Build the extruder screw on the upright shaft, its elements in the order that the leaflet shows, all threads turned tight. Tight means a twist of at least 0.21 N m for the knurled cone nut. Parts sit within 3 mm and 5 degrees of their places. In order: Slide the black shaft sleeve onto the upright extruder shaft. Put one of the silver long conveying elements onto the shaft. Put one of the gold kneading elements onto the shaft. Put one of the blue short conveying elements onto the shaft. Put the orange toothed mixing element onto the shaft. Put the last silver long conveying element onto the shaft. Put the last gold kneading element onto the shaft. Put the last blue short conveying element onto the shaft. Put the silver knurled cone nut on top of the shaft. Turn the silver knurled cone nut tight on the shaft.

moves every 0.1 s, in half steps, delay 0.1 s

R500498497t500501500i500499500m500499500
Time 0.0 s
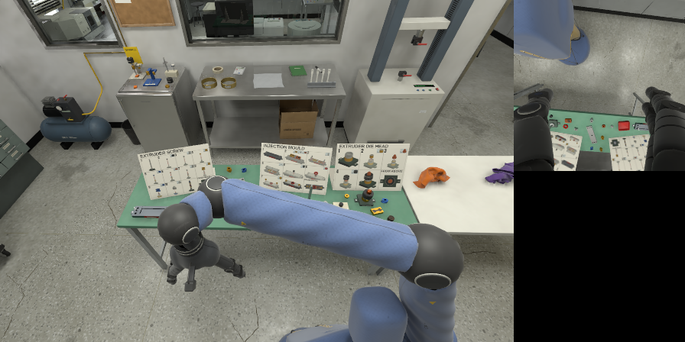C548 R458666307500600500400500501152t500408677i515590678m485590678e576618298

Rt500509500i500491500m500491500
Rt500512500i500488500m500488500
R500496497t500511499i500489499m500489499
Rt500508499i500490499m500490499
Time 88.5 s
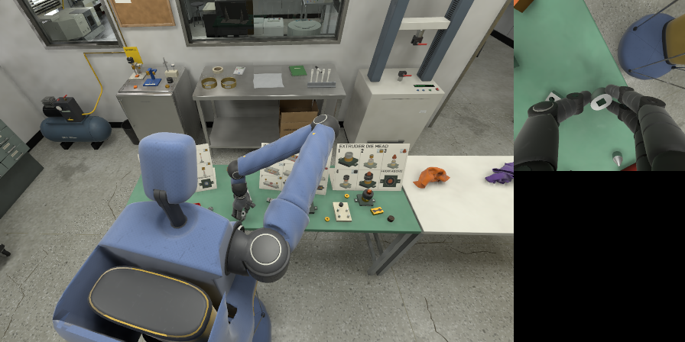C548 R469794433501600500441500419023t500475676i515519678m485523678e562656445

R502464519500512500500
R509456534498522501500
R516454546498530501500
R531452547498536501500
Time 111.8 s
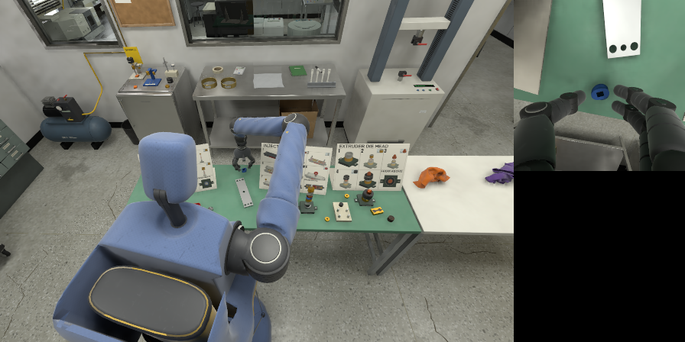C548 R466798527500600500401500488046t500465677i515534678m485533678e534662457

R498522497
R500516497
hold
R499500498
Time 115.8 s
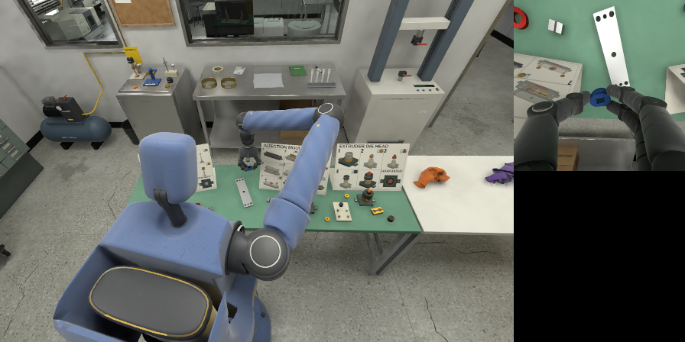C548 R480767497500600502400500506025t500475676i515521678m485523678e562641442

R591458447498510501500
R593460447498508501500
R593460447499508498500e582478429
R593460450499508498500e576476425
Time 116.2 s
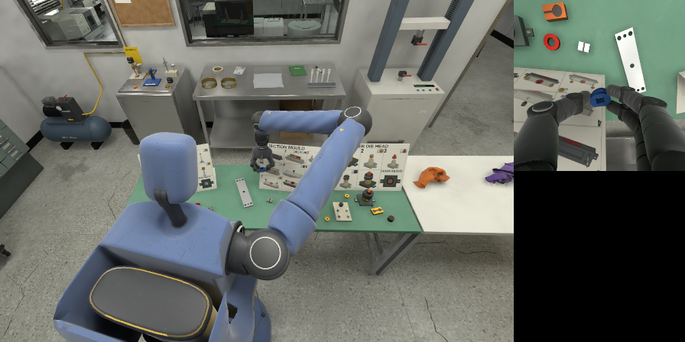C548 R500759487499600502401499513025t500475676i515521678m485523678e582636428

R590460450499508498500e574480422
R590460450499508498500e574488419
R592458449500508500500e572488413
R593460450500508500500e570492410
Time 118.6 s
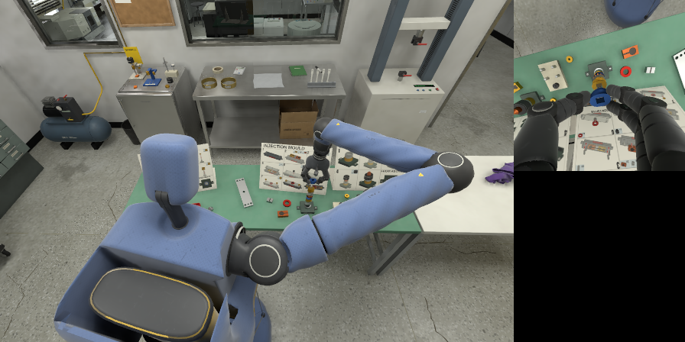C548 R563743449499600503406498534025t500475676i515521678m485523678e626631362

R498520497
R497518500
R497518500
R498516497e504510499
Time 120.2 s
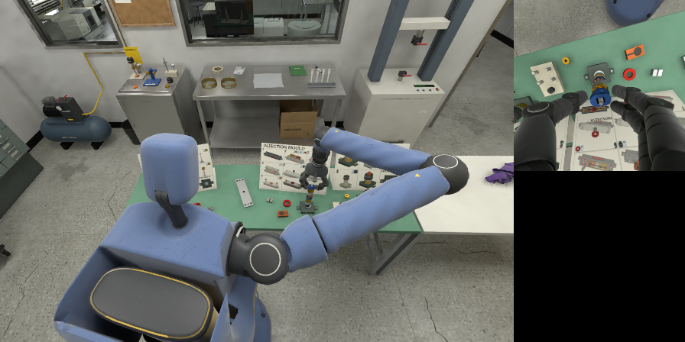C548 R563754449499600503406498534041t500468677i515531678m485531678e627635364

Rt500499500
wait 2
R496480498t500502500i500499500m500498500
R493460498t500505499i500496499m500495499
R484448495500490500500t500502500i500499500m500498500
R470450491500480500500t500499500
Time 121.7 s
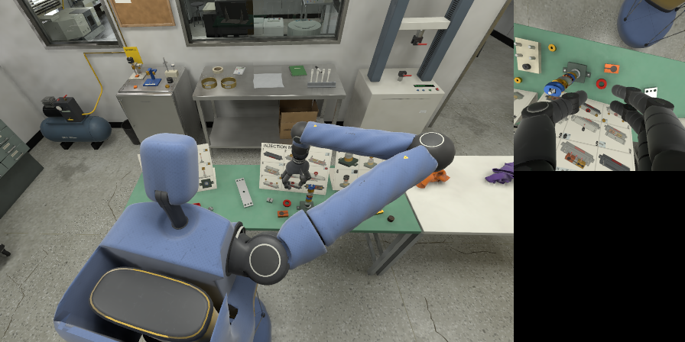C548 R536745445499600502401499487040t500468676i515530678m485530678e617624379

R392538505498464501500e444506594
R393536502500464500500e439504594
R392534501500464500500e434508592
R390534502501462502500e429516591
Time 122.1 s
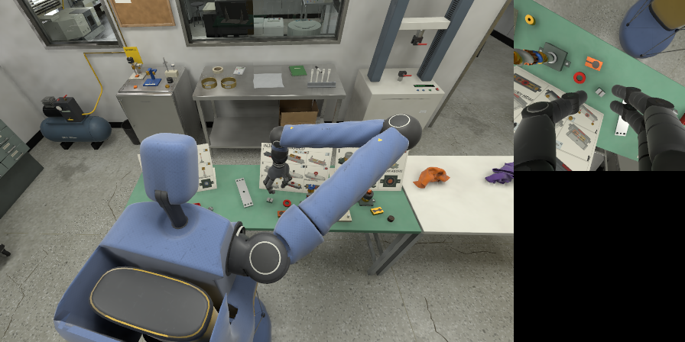C548 R514752446499600501408500461040t500468676i515530678m485530678e603624401

R393534502501462502500e425518586
R392534501500462500500e421520587
R393534502500462500500e417524582
R391536504500462500500e413528580
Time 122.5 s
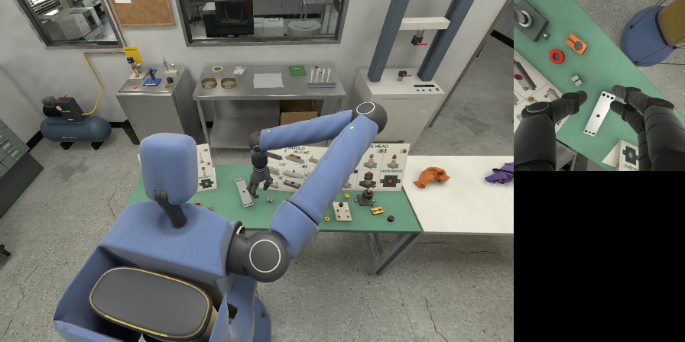C548 R491760447500600500422500437040t500468676i515530678m485530678e585626422

R391536504501464502500e408526574
R393536502501464502500e406526568
R394536504500464500500e405530564
R394536504500464500500e399532559
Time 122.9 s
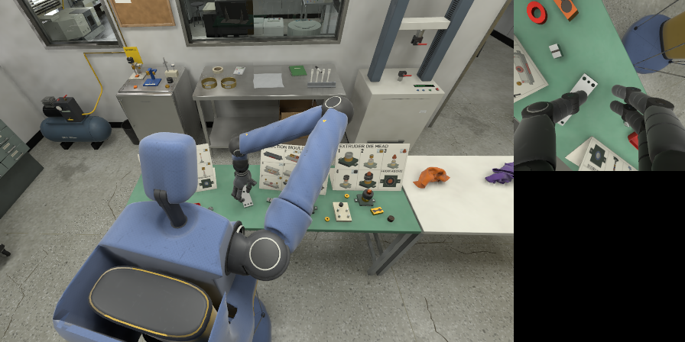C548 R469768448500600500442500419040t500468676i515530678m485530678e564631438

R392538505501464502500e397534553
R393538502501464502500e397532547
R397538501501464502500
R403540502502462499500
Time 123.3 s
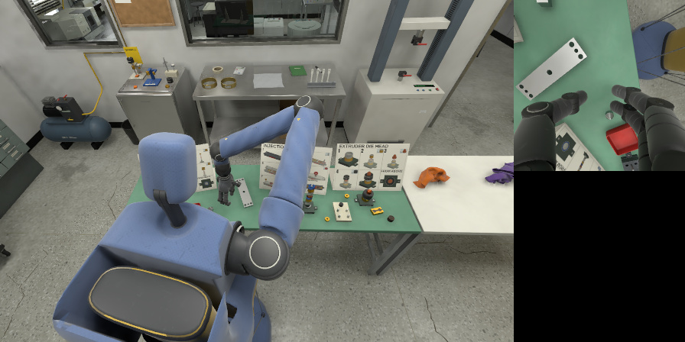C548 R446777449500600499466499406040t500468676i515530678m485530678e540637450

R408542503502462499500
R416542502501462502500e416530522
R428542503501466502500
R442540500501472502500
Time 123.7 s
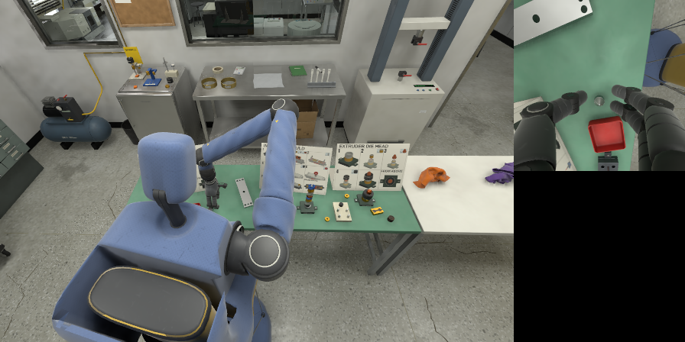C548 R427786449501600499493499400040t500468676i515530678m485530678e519644457

R459538499501480502500
R476534501501488502500
R490520500
hold
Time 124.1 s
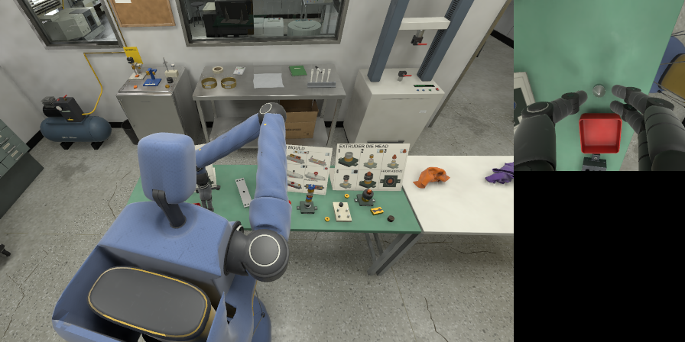C548 R418795450501600499509499400040t500468676i515530678m485530678e509650459

hold
hold
R497514500
R497528500
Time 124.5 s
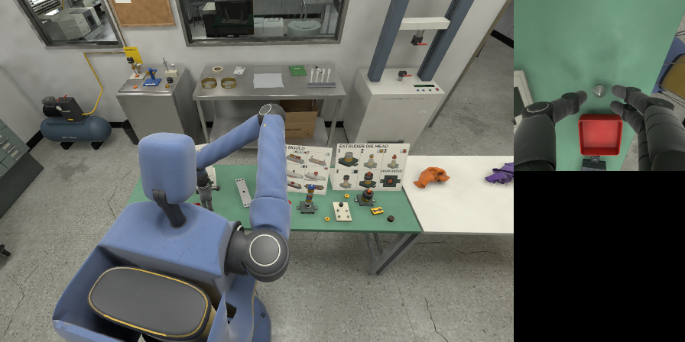C548 R418795450500600500509500400040t500468676i515530678m485530678e508650459

R496532498
R497526500502500499500
R499522498
R499516498
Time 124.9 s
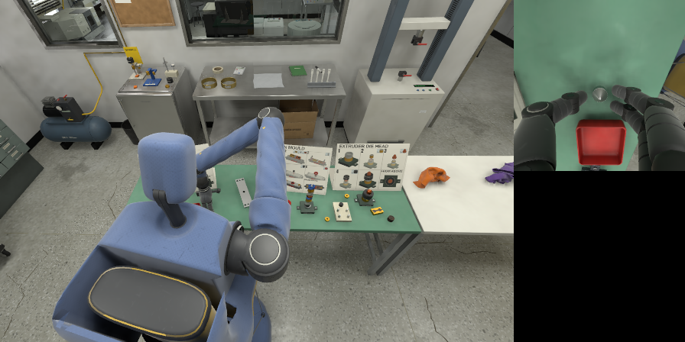C548 R417802450500600500509500400040t500468676i515530678m485530678e507655460

R499508498
Rt500504500i500496500m500497500
Rm500496500
hold
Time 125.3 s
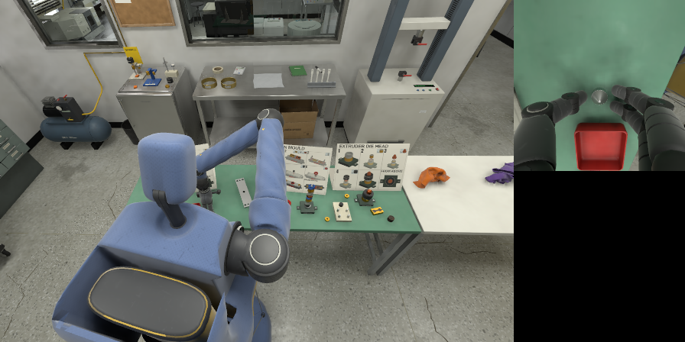C548 R418803450500600500509500400040t500468676i515530678m485530678e507657460

Rt500504500i500496500m500496500
Rt500504500i500496500m500496500
Rt500504500
Rt500505500i500496500m500496500
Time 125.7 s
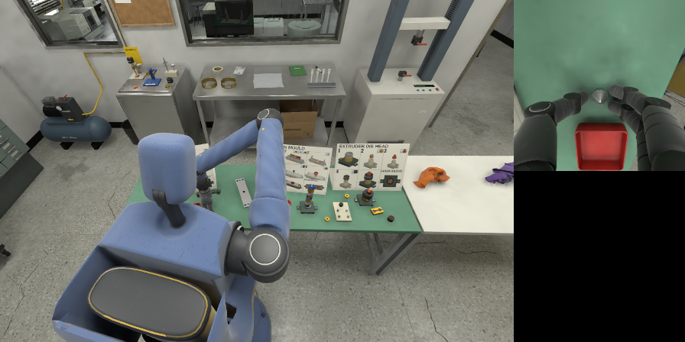C548 R417803450500600500509500400032t500471676i515525678m485526677e507657460

hold
Rt500505500i500496501m500497501
Rt500505500i500496501m500497501
Rt500505500i500496500m500496500
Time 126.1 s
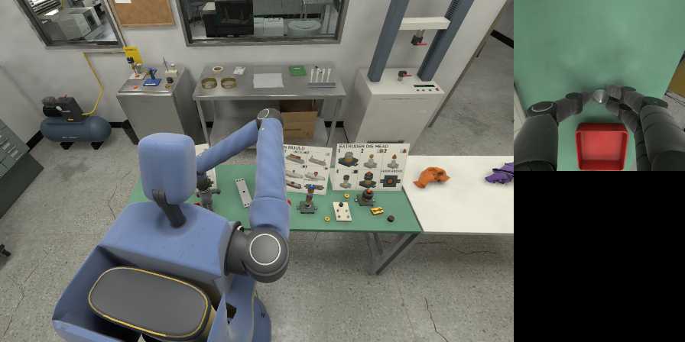C548 R417803450500600501509501400025t500474677i515522678m485522678e507657460

Rt500499500i500499500m500496500
Rt500499500m500495500
Rt500501500m500501500
Rt500507498i500496499m500498499
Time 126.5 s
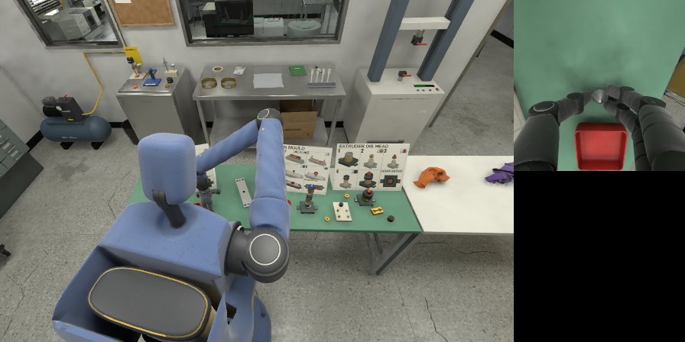C548 R417803450500600500509500400021t500475677i515520678m485518678e507657460

Rt500511497i500493498m500495498
Rt500513496i500491497m500492497
R500498500i500491497
R499490498e502490499
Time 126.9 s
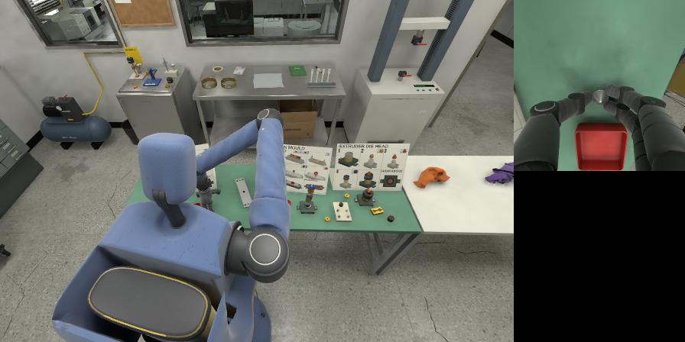C548 R417803450500600500509500400018t500478676i515519678m485518677e507657460

R499478498e503482498
R499468498e508476497
R499468498
R499470498
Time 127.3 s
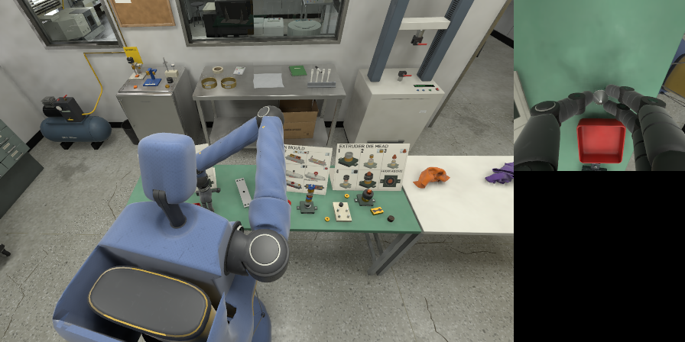C548 R418799450500600500509500400018t500479676i515520678m485518677e507653460

R499480498
hold
hold
hold
R506480498500494500500
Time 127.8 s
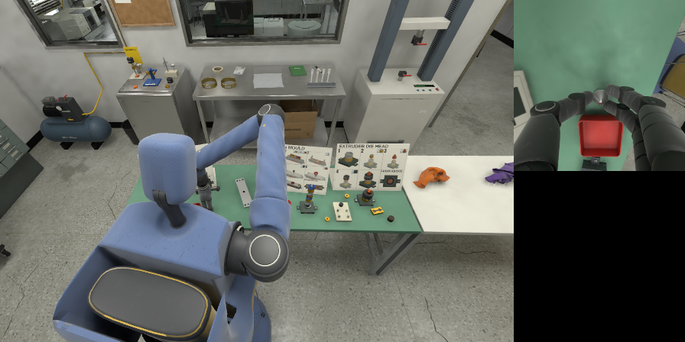C548 R418796450501600500509500400018t500479676i515520678m485518677e508651459

R520462497500486500500
R539450498500476500500
R556450497500470500500
R569450497499464498500e565446480
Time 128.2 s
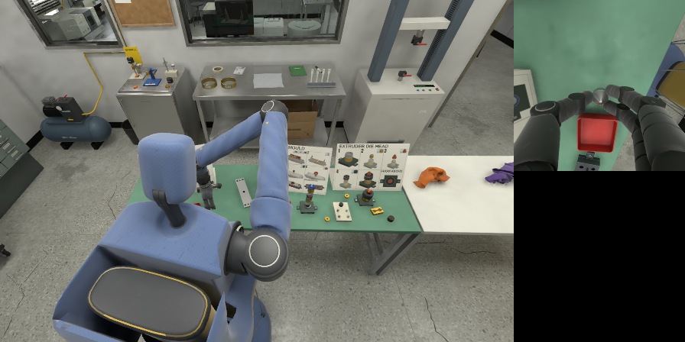C548 R422790450500600500519500402018t500479676i515520678m485518677e513645458

R578452495499462498500e572442475
R586454496497462500500e584442468
R595456495497464500500
R598456495499464498500
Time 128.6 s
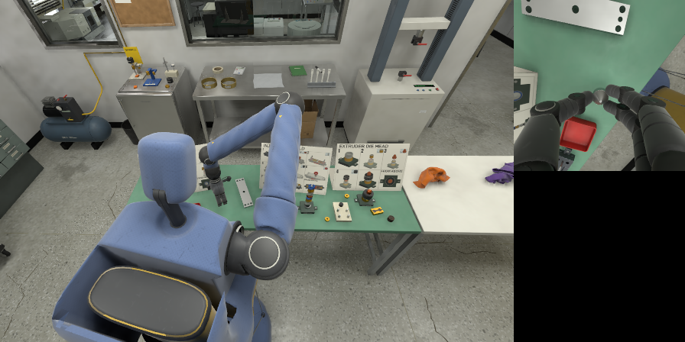C548 R439780449500600500544500410018t500479676i515520678m485518677e528632453

R600458495499466498500
R600460495499466498500e595456449
R600460495499466498500e593456443
R602458494499466498500e590458437
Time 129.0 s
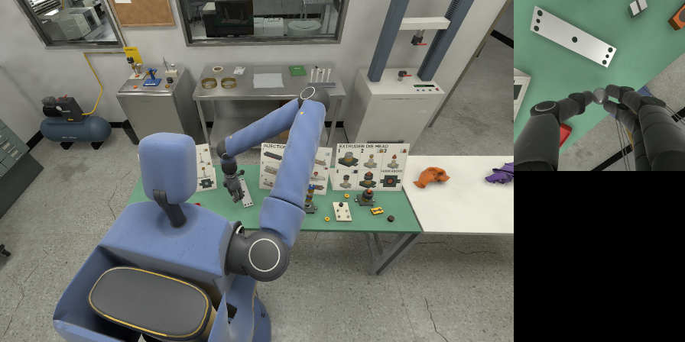C548 R460772449500600500566500425018t500479676i515520678m485518677e548622443

R600460495499466498500e590462433
R600458495499464498500
R600458495499464498500
R600460495499464498500e581470422
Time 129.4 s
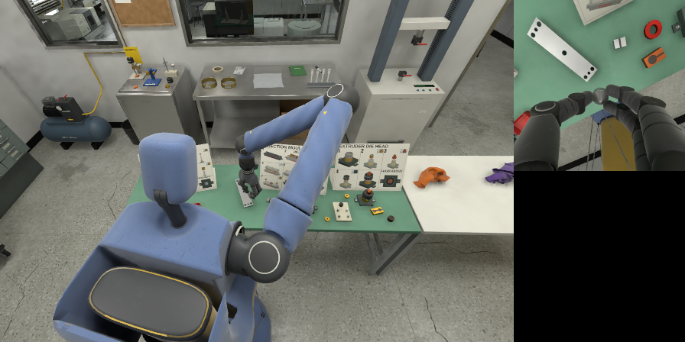C548 R482763448500600500583499444018t500479676i515520678m485518677e568613428

R600460495500462497500
R600458495499464496500
R600460495498464497500
R600460495499466498500e570482410
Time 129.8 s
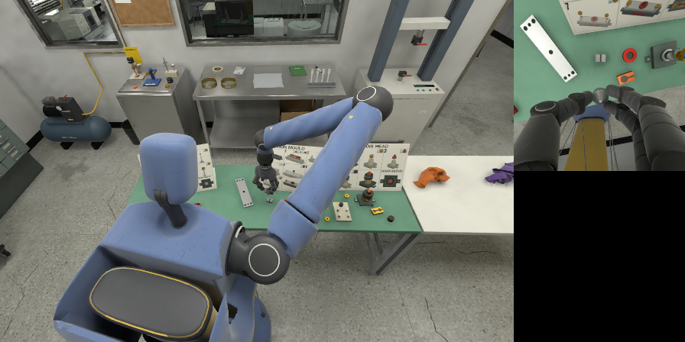C548 R504755447501600500595499468018t500479676i515520678m485518677e585607410

R603460496500466497500e566482408
R602460494500466497500e560488410
R600462495500464497500e560500410
R599462497500464497500e574534412
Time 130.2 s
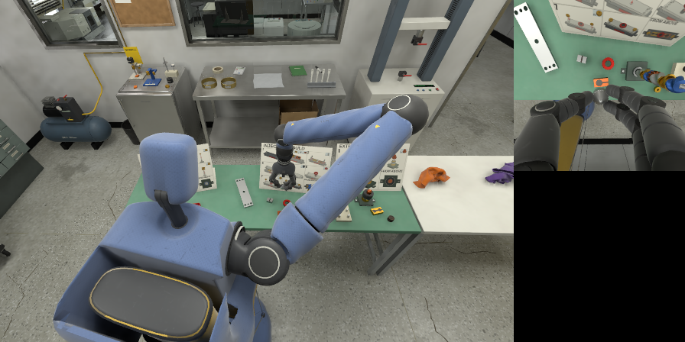C548 R526747446501600500600499493018t500479676i515520678m485518677e599604391

R598462495499464498500e583566415
R593468493498464497500e568556424
R589472497499462496500e544528433
R574478498499464496500e530510444
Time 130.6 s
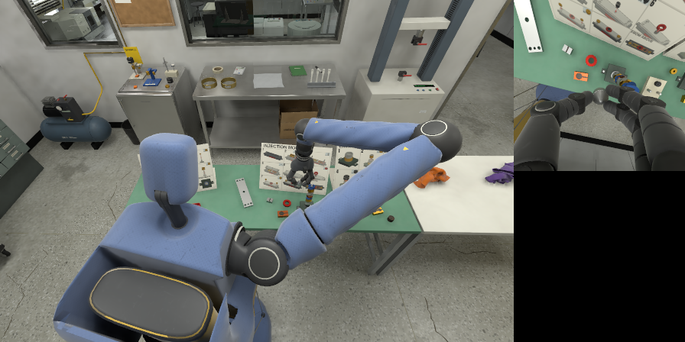C548 R548740446501600500598499520018t500479676i515520678m485518677e615613372

R562484498500470497500e523510454
R546500497500478497500
R534512499500486497500
R517512499
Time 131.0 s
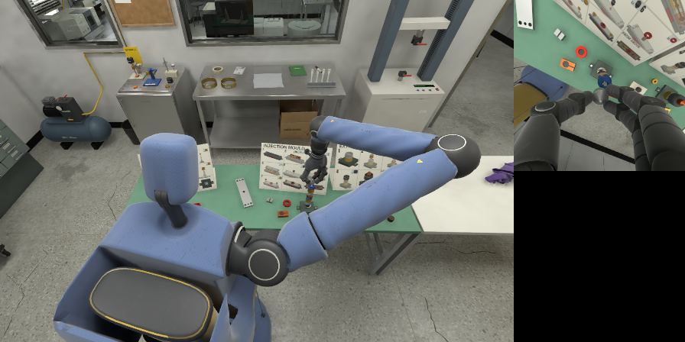C548 R562738445502600501591498541018t500479676i515520678m485518677e620615362

hold
hold
hold
hold
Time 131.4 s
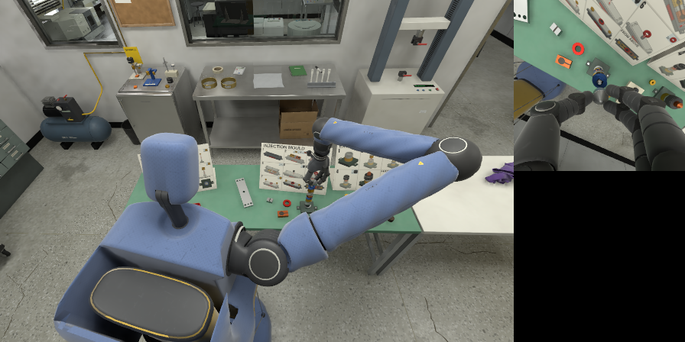C548 R564740445503600501590497544018t500479676i515520678m485518677e621616361

R492504509500500500500
R488512520500500503500
R486520518
R492522509e510532510
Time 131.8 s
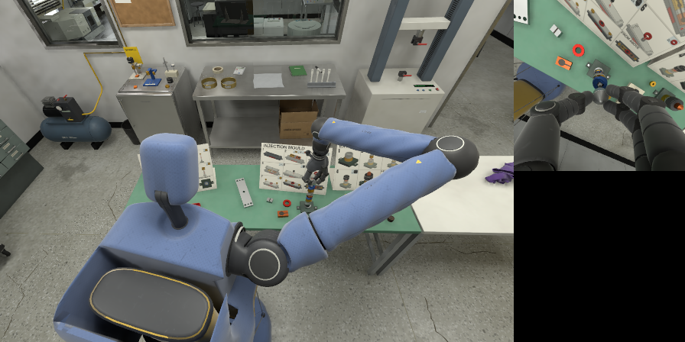C548 R563741447502600501590498544018t500479676i515520678m485518677e620616364

R496518501e517536499
R498512497e516536498
R498508497
R497510500
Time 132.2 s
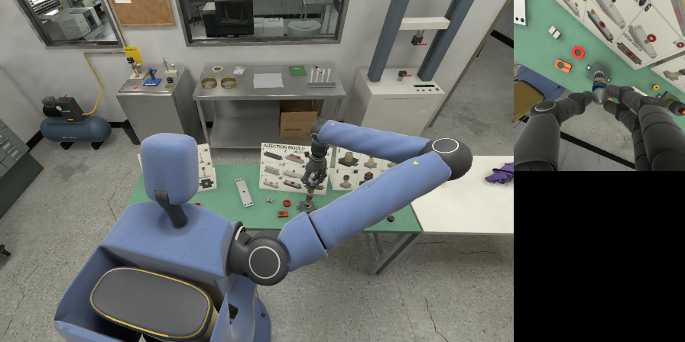C548 R563746449501600501590499544018t500479676i515520678m485518677e622622366

R497504500
R497500500500506500500
R497496500501540502500
R497496500501576502500e506514498
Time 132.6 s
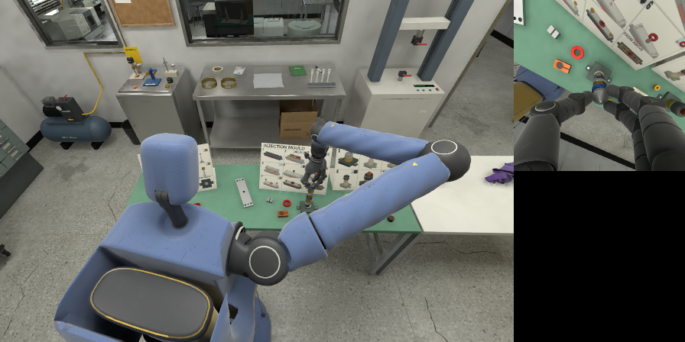C548 R563748449501600501591499542018t500479676i515519678m485518677e622624367

R496496501503594500500
R496496501503600500500e503510500
R497496500501600502500
R498496501501598502500
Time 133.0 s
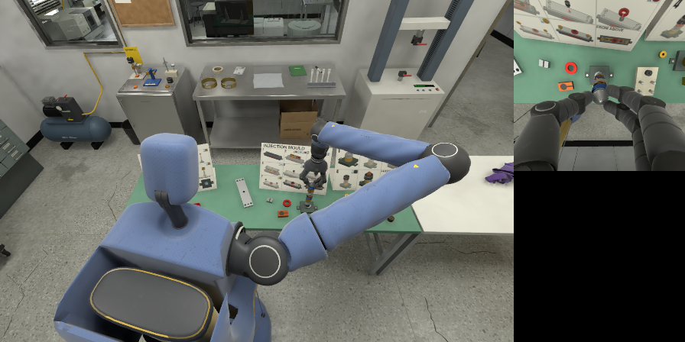C548 R562748449501600501598499481018t500479676i515519678m485518677e623626366

R498496501501600502500e504514499
R498496501501600502500
R498496501501598502500
R498496501500596500500e506514501
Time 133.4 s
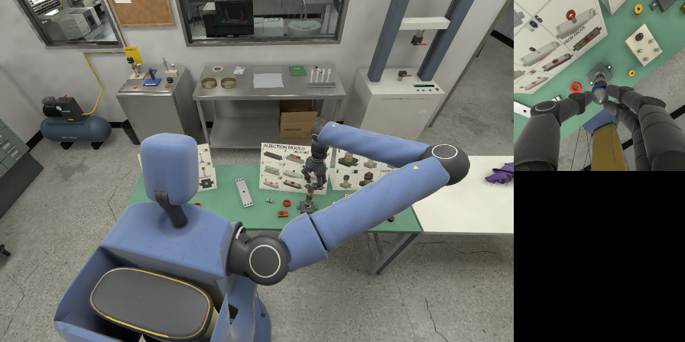C548 R562748449501600501560500420018t500479676i515519678m485518677e624628366

R500496500500596500500e498496501
R500496500501596502500e498492497
R500496500503598500500
R502496499503600500500e505512496
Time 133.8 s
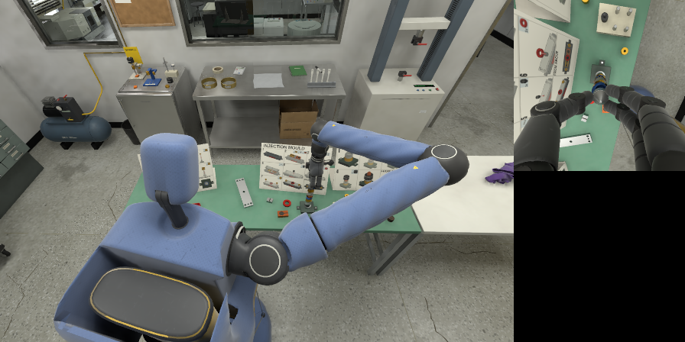C548 R563748450501600501494501400018t500479676i515519678m485518677e623628367

R502496499501600502500t500509497i500490497m500491497
R502496499501600502500e505512496
R502496499501598502500
R500496497500598500500
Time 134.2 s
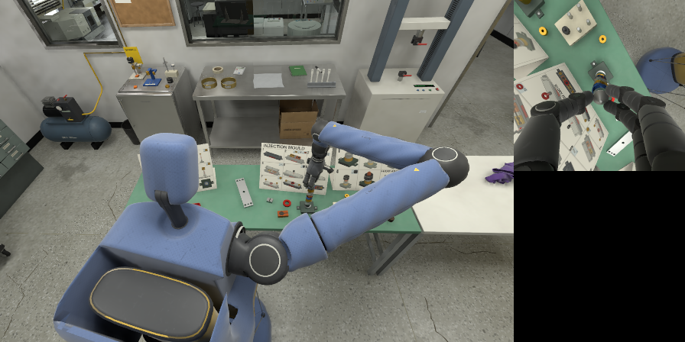C548 R563748450501600501429501430018t500479676i515520678m485519677e624630366

R500498497500600500500e506510495
R500498497503600500500
R500496497503600500500
R499496496501600502500e503512498
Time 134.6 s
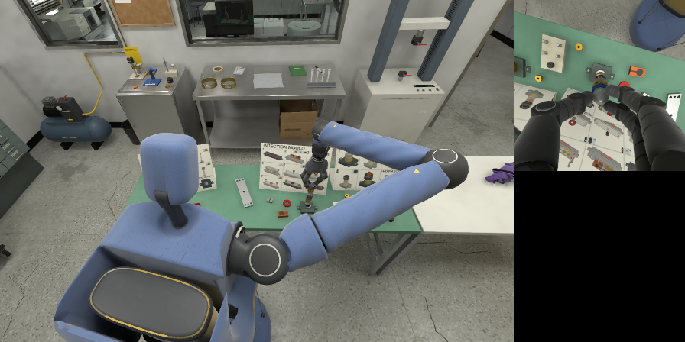C548 R563748449501600501400501494018t500479676i515520678m485518677e625632366

R499498496500598500500
R499498496500598500500e505510496
R499498496501600502500
R499496496501600502500e505510494
